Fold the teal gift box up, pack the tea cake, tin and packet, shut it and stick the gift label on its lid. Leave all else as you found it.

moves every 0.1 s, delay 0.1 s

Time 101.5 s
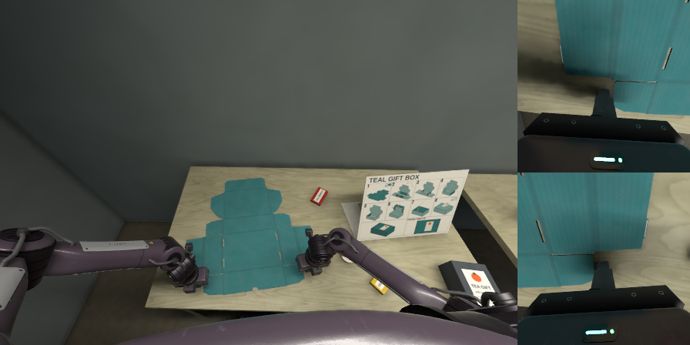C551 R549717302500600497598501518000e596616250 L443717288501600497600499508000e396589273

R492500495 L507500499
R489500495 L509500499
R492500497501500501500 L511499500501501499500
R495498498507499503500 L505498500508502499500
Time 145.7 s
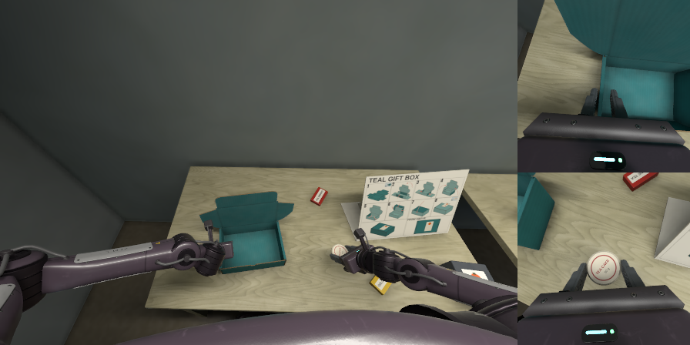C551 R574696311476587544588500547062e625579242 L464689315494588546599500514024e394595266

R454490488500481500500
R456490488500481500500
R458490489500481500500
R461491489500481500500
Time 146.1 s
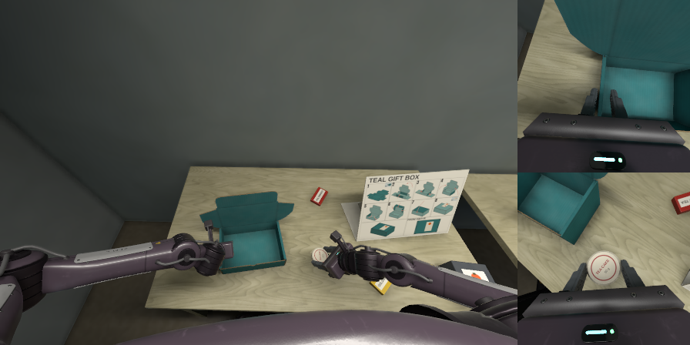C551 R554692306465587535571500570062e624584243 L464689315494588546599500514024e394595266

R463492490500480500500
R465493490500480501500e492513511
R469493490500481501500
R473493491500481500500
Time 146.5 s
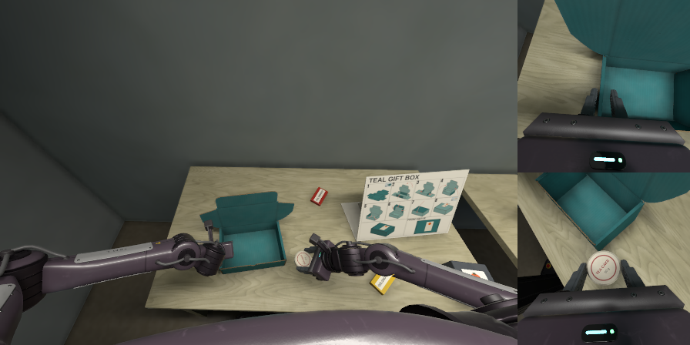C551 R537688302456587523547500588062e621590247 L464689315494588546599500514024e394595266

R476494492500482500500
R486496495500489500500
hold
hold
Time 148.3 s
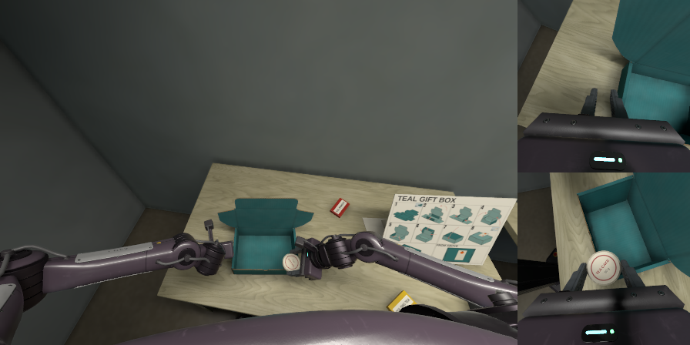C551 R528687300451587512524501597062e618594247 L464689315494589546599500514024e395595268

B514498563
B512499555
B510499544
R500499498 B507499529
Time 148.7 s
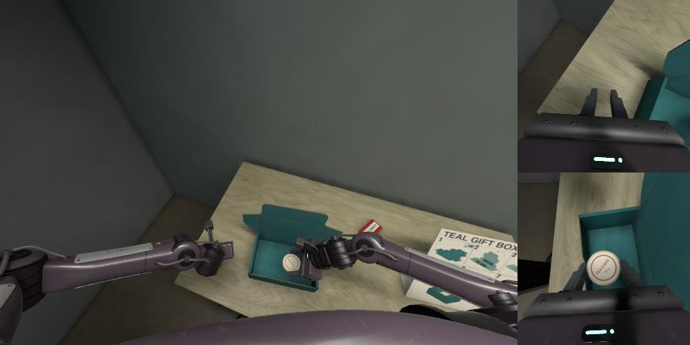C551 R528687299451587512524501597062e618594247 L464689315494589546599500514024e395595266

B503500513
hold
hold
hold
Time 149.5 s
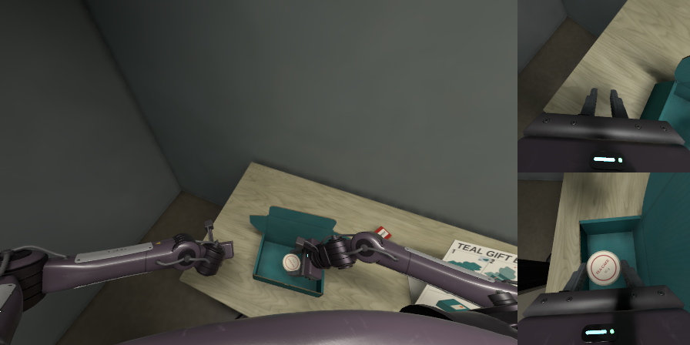C551 R528687300451587512524500597062e617594251 L464689315494588546599500514024e394595266

R500535499
R500532500
R500530499
R500527500
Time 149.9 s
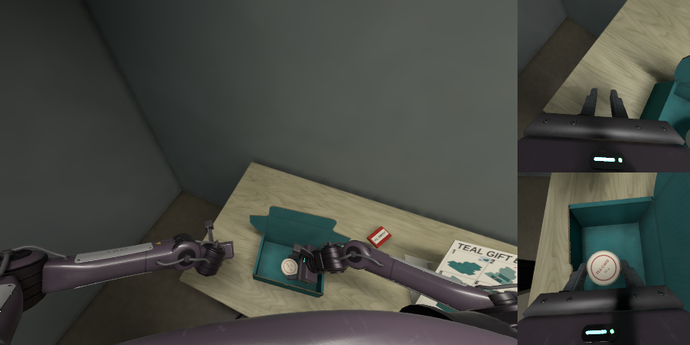C551 R528703300451587512524501597062e612602250 L464689315494588546599500514024e394595266

R500523500
R500518500
R500512500500501500500
R500508499501501500507
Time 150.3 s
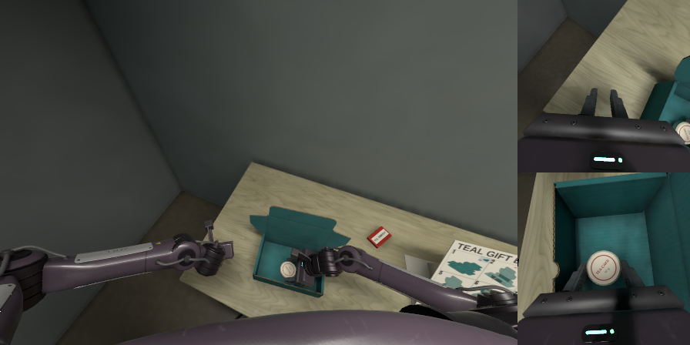C551 R528713300451586512524501597062e607607250 L464689315494588546599500514024e395595265

hold
hold
hold
hold
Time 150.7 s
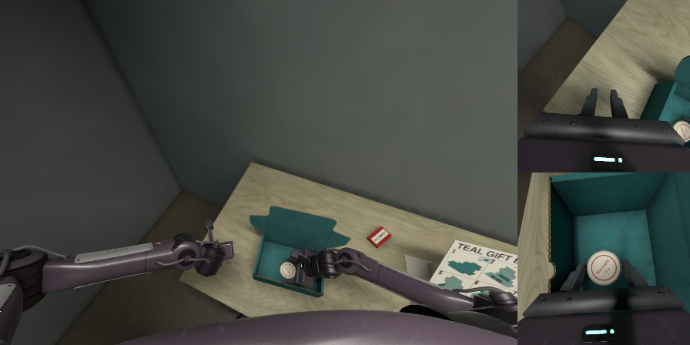C551 R528714300451586513525500597069e606608250 L464689315494588546599500514024e394595266

hold
R500478500
R501456500499502500500
R507448499499510499500
R516451497498518499500
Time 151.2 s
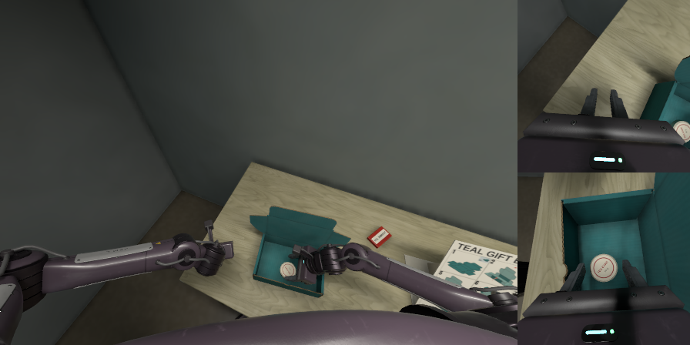C551 R529702300452587514528500596069e610603249 L464689315494588546599500514024e395595265

R533466495498522500500
R549483494498524500500
R557493493498524500500
R558498494498523500500
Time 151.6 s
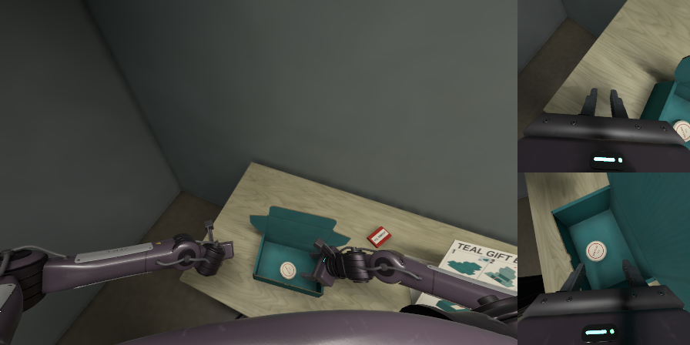C551 R545690299460588526558503581069e622587244 L464689315494588546599500514024e394595266

R558500494498523500500
R557501495498523500495
R555502500498523499500
R553504506498523499500
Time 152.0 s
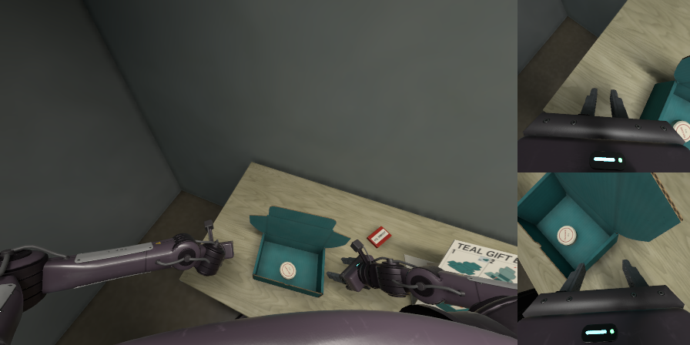C551 R571690297470589535583506556069e628569245 L464689315494588546599500514024e394595266

R550506513498523499500
R547507520498523499500
R542509525498523499500
R538509528498523499500
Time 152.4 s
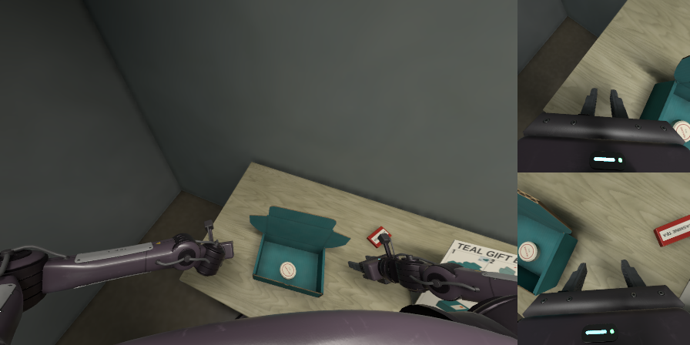C551 R593693304485590540597506523064e629564247 L464689315494588546599500514024e394595266

R535509527498523499500
R534509527498523499500
R531508525498523499500e493525500
R530507524498523499500e492525503
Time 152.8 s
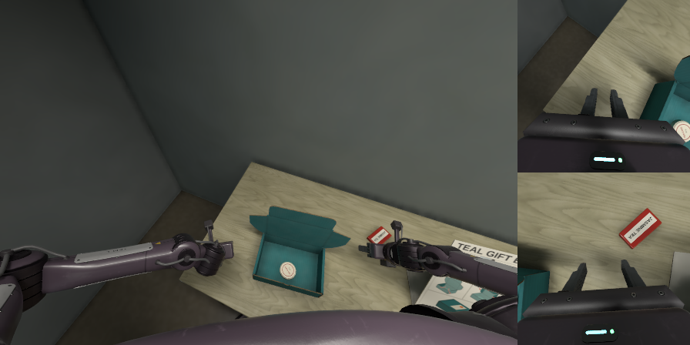C551 R609698317500592540599505488064e627573245 L464689315494588546599500514024e394595266

R528507522498523500500
R526507520498523500500
R525505519498523499500
R522505516497523499500
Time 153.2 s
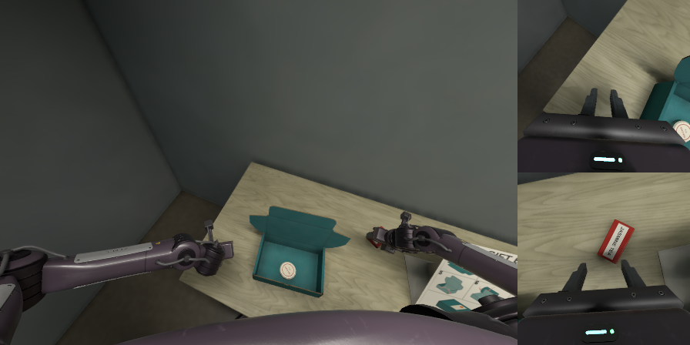C551 R620701326512593536590505457064e623584246 L464689315494588546599500514024e394595265

R520505514498523499500
R518504513498523499500
R516503510498523499500
R512502508498521499500
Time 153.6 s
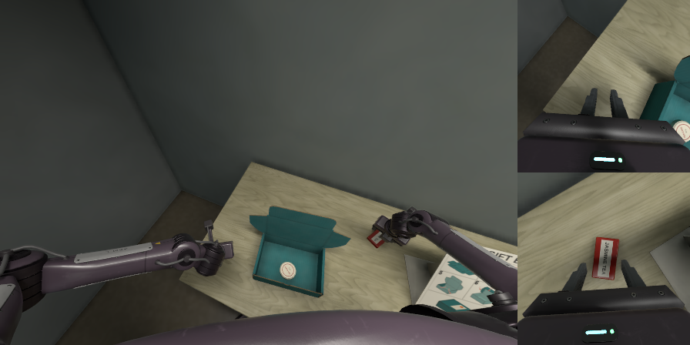C551 R630704333525594524566502425064e617595251 L464689315494588546599500514024e394595265

R506501503499513500500
R501499500500504500500
R500498498
hold
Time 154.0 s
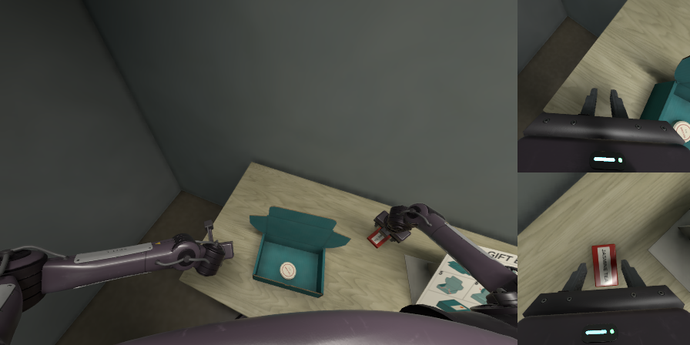C551 R633705335528594518554500416064e612599255 L464689315494588546599500514024e394595265

hold
hold
hold
R499498499
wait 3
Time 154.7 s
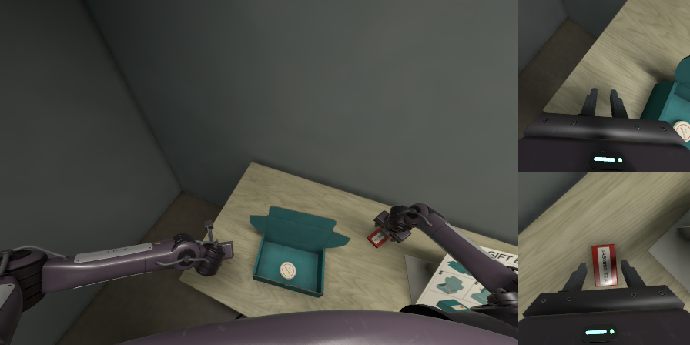C551 R633704335528594518554500416064e613599255 L464689315494588546599500514024e394595265

R498509498
R497519498
R496521498
R497517499500500500497
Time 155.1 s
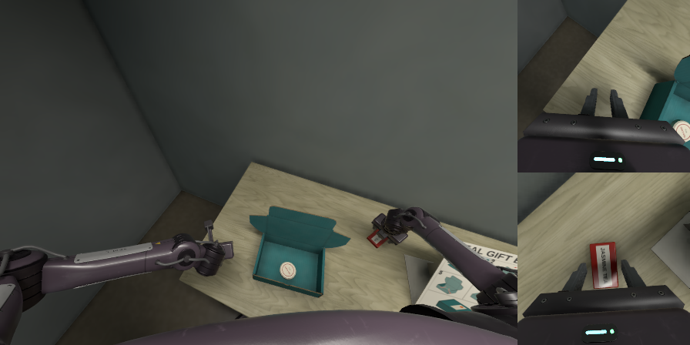C551 R632710334528594518554500416064e610601256 L464689315494588546599500514024e394595265

R498513498500500500496
R499507499
R499503499500500499497
hold
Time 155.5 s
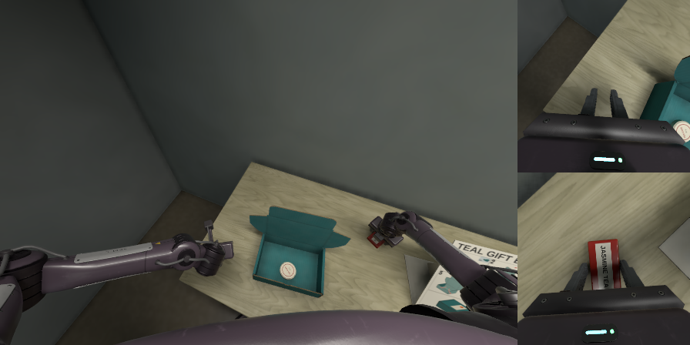C551 R632715334529594518554500416057e607604258 L464689315494588546599500514024e394595265

R499499498500500500497
R499498499
R499498499500500500497
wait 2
R499487499501500500496 L502498504500500500514
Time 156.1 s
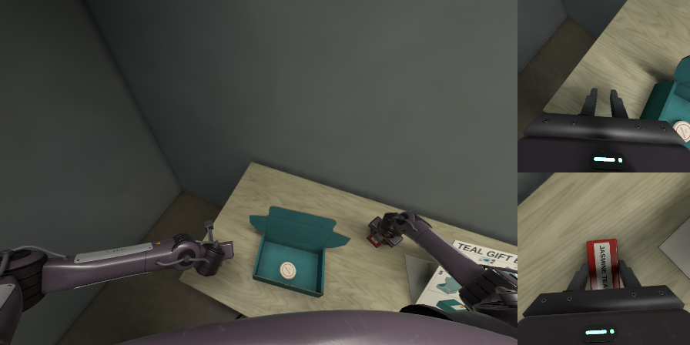C551 R632715334529594518554499416054e606605259 L464689315494588546599500514024e394595265

R498475498501500500508e514487493 L504497508
R494465491 L503498505
R486460483
R475467473
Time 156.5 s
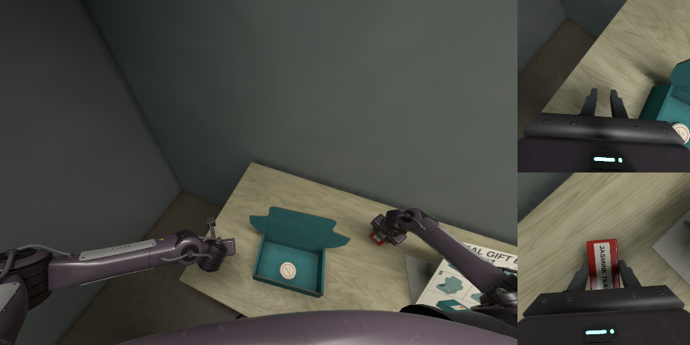C551 R631707333529594519554500416054e612599254 L465689317494589546599500514029e395596266

R466479465
R462487461
R462489461e510484485
R463490462499499500500e509484489
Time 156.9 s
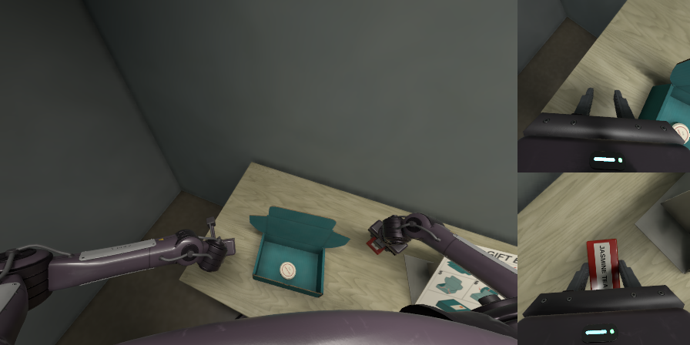C551 R618696320529594519554500416054e620590244 L465689317494589546599500514038e395596266

R464491463499497500500e508485491
R462491466500493500500e507485495
R459492470500489500500e505489497
R457493477500487500500
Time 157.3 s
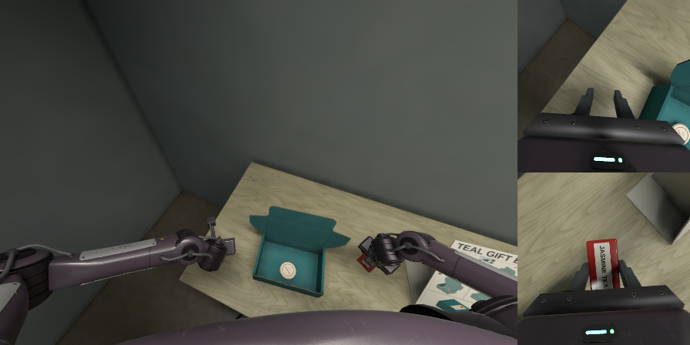C551 R601692304528594520559500419054e624582240 L465689317494589546599500514038e396596266

R455494485500486500500
R455496493500486500500
R455498500500487501500
R456498504500487501500
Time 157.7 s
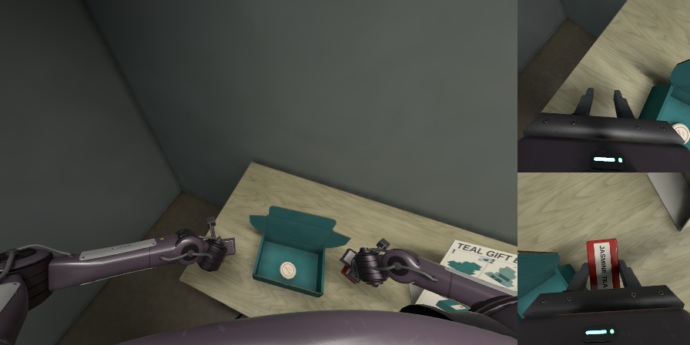C551 R582690297523594525574499433054e623584239 L465689318494589546599500514038e396596266

R458499507500486500500
R461499507501486500500
R463499506501487500500
R466499506500487500500
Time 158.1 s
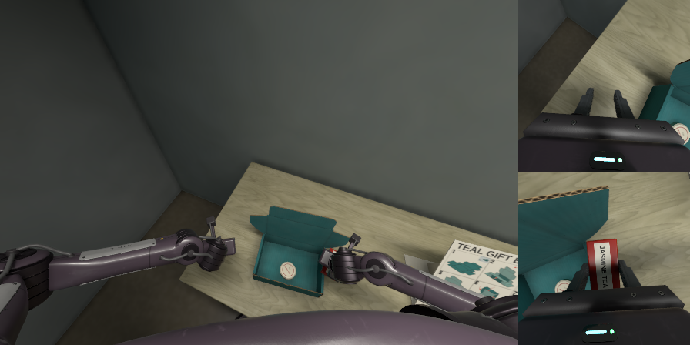C551 R564690300517594529586500450054e618594240 L465689318494589546599500514038e396596266

R468499505500486500500
R471499504500486500500e492510514
R475499504500488501500
R486499502500493501500
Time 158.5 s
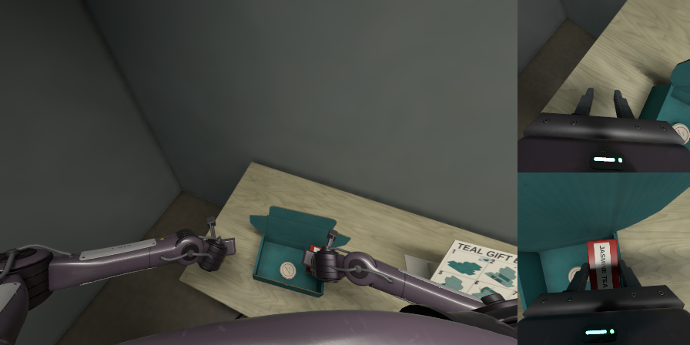C551 R550690303511594532595500469054e614600245 L465689318494589546599500514038e396596266

R495499499500497500500
R499499499
hold
hold
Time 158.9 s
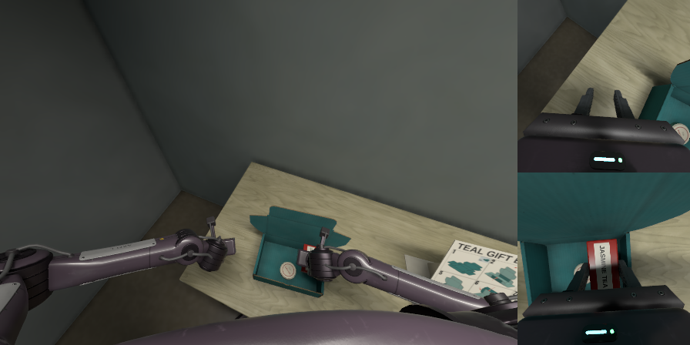C551 R546690304508594533597500475054e613601247 L465688317494589546599500514038e396596266

hold
R500500499
hold
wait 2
R500517499
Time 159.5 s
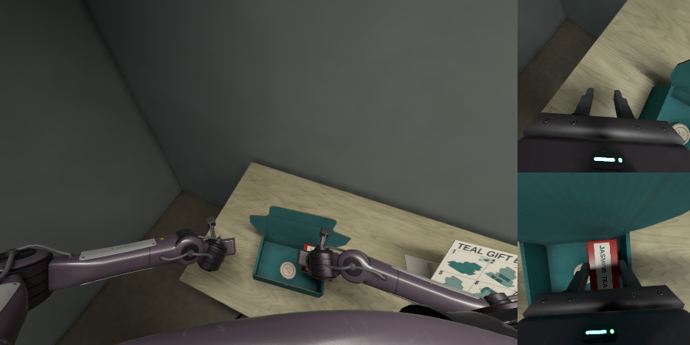C551 R546690304508594533597500475054e613601247 L465689317494589546599500514038e396596266

R500534499
R500538499
R499534499
R499529499
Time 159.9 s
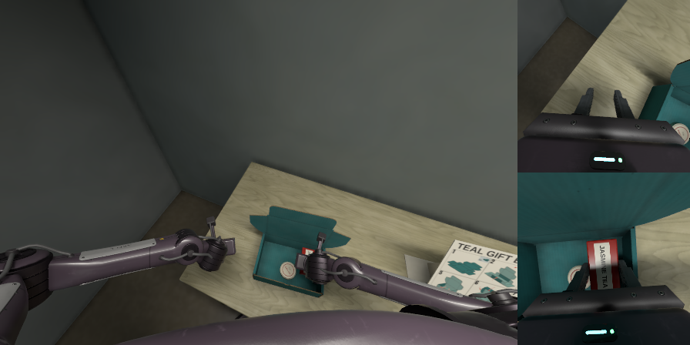C551 R546702304509594533597500475054e610604249 L465688317494589546599500514038e396596266

R500524498500499500500
R500517499
R500511499500500500510
R499505499500500500507
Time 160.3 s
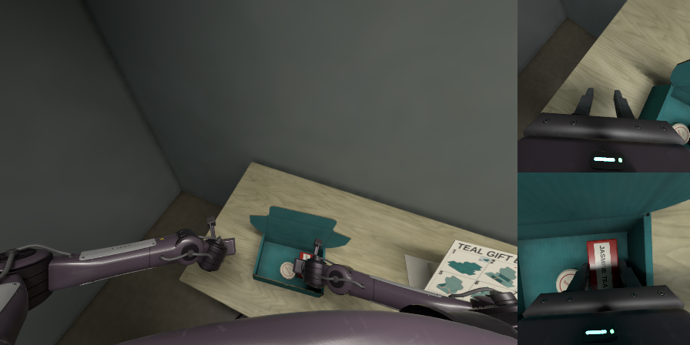C551 R546713304508594533597500476054e606608250 L465688317494589546599500514038e396596266

hold
hold
hold
hold
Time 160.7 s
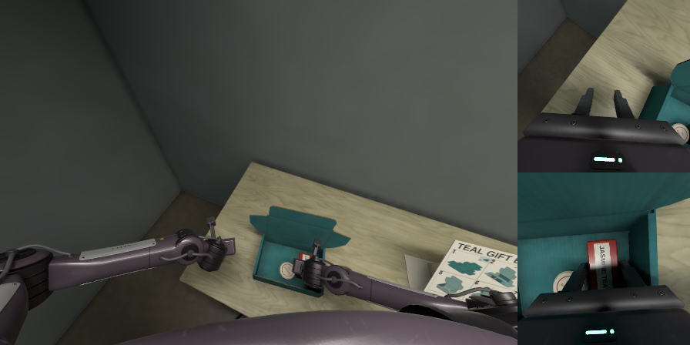C551 R546715304508594533597500476064e605609250 L465689317494589546599500514038e396596266

hold
hold
R500478499e510490502
R500455499
R500445499
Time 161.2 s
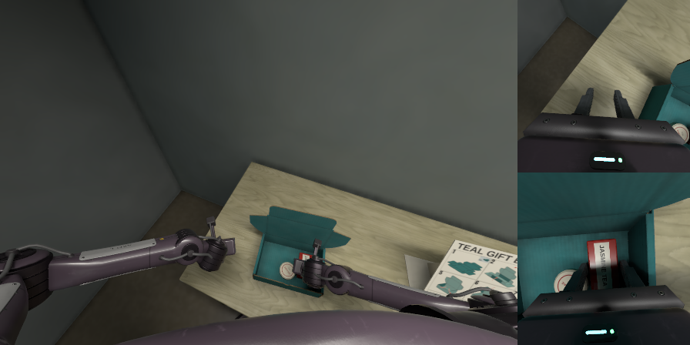C551 R546711304508594533597500476061e607607250 L465689317494589546599500514038e396596266

R504447499
R523469500
R543495501
R553508502501501500500e521468500
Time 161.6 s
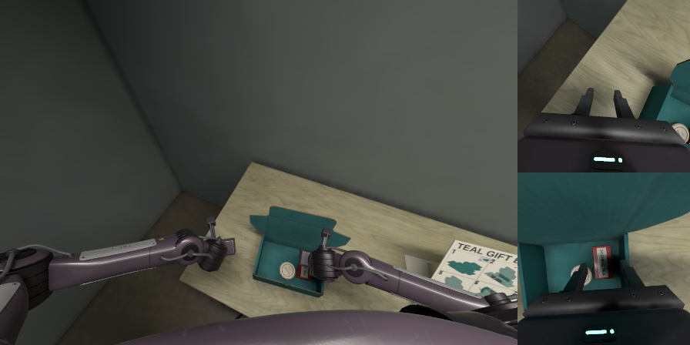C551 R550691304508594533597500476061e615598246 L465689318494589546599500514038e396596266

R555511502502503499503e518469502
R554511501503509498500
R552510501504514497500
R550509501505515497500
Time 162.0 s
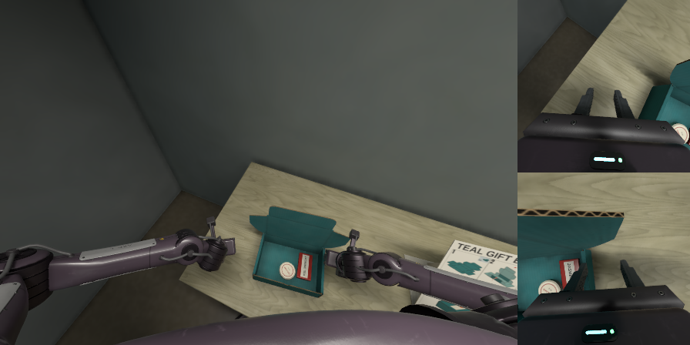C551 R574696305512593534595499470061e622586246 L465689317494589546599500514038e396596266

R548508501505515497500
R546508500505516497500
R543508500505516496500
R539507501505515496500
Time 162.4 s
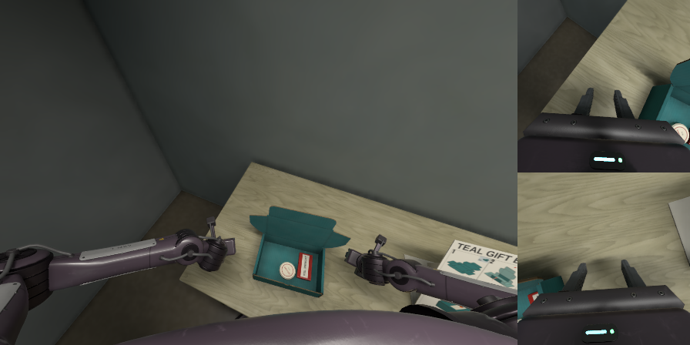C551 R596700306524590537585498448064e624582244 L465689318494589546599500514038e396596266

R536506500505515497500
R532504499505516497500
R528503499505515497500
R516502499503509498500
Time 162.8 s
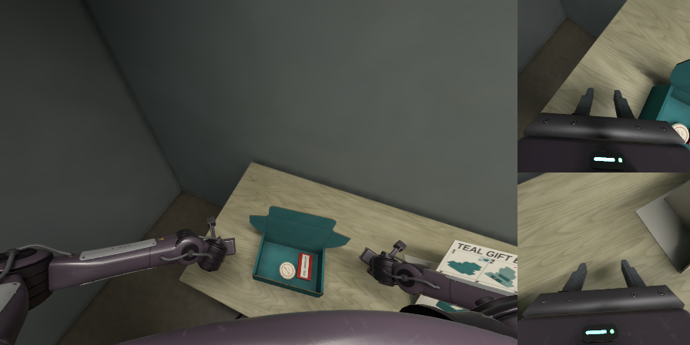C551 R612703306537586536570499429064e624584243 L465689318494589546599500514038e396596266

hold
hold
hold
hold
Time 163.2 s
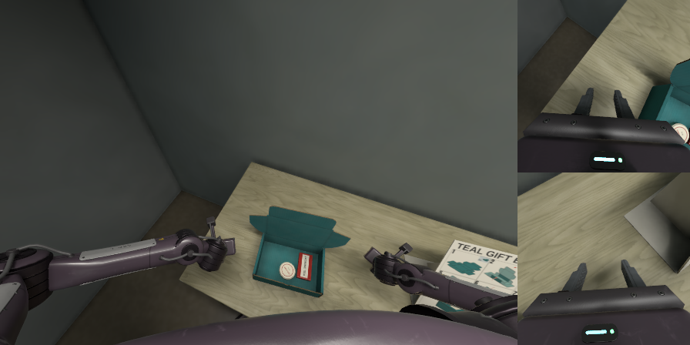C551 R616704306541584535565500424064e623585242 L465689318494589546599500514038e396596266

hold
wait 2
R499498500 B498500496
B493501484
R499499498 B486502468
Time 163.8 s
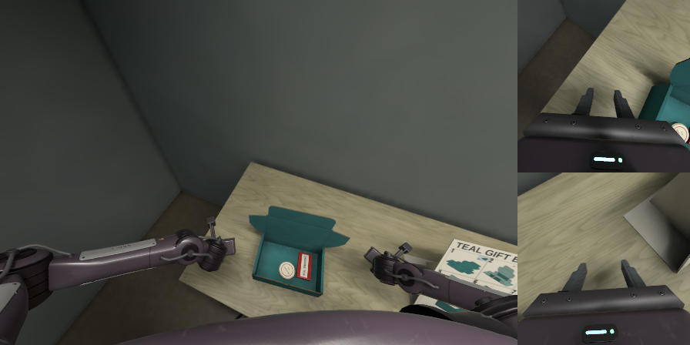C551 R616704306541584535565500424064e623585242 L465689317494589546599500514038e396596265

B479504453
B473505442
B471505435
B470505433
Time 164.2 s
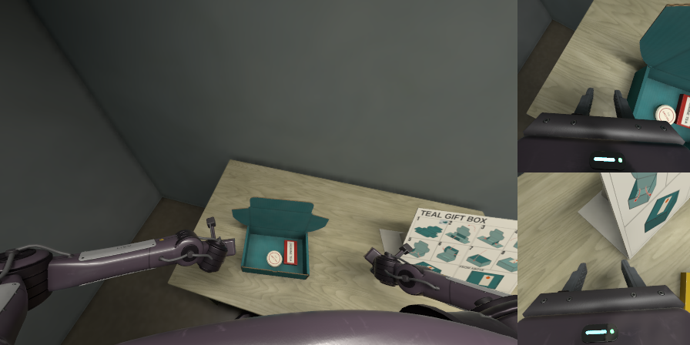C551 R616704306541584535565500424064e622584246 L465689317494589546599500514038e394596264

B472505436
B475505443
B480504454
B487502469
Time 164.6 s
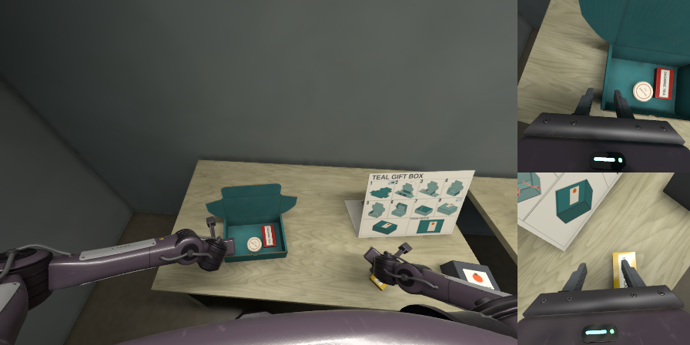C551 R616704307541584535565500424064e622585246 L465689318494588546599500514038e394596266

B494501486
hold
hold
hold
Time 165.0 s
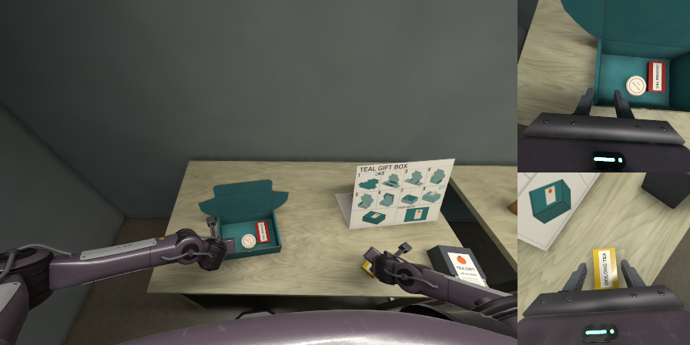C551 R616704307541584535565500424064e623585242 L465689318494589546599500514038e396596267

hold
hold
hold
hold
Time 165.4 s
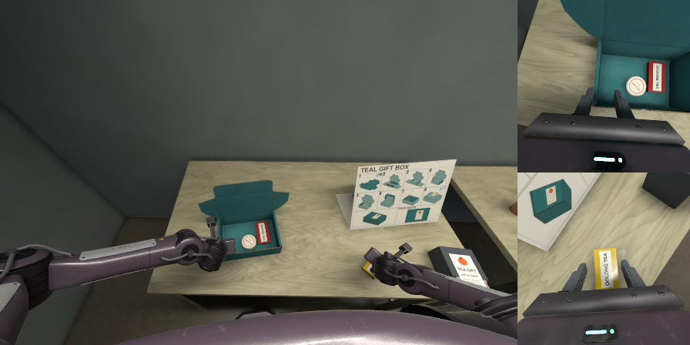C551 R616704306541584535565500424064e623585242 L465689317494588546599500514038e396596266

hold
R499510498
R499519496
R499521495
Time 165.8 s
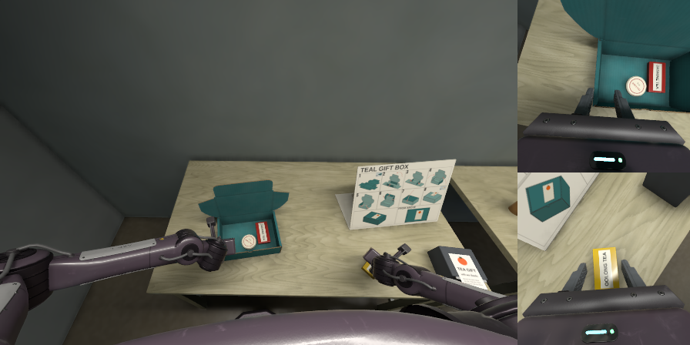C551 R616707306541584535565500424064e622586242 L465689318494589546599500514038e396596266

R499518496500500500497
R499513497
R499508498500500499496
R499503499
